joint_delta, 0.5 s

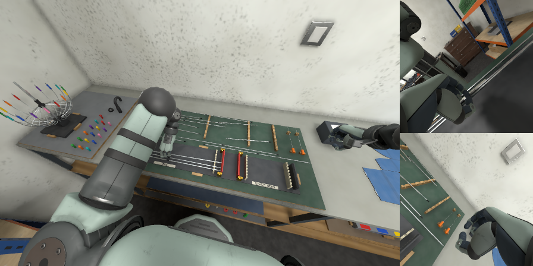R joints 171 55 4 109 38 -9 -50, 489 -400 219, 1 1 -100, 100 0 1, 3, tips 15 28 90, 15 51 92, 5 37 62, -9 34 56. L joints 110 -11 -30 78 -65 -70 -131, 406 248 49, -12 13 -98, 99 7 -11, 0, tips 15 -33 91, 16 -45 92, 5 -36 59, -8 -34 52. Torso joints 660. Base. Head 12 52. Camera 128 14 627, 60 13 -79, 21 -98 0

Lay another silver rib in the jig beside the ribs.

R498499501499500500501499t500500500i500500500m500500500r500500500 L482523530466502456515501t500498499i500501499m500500500r500500500 B500500500
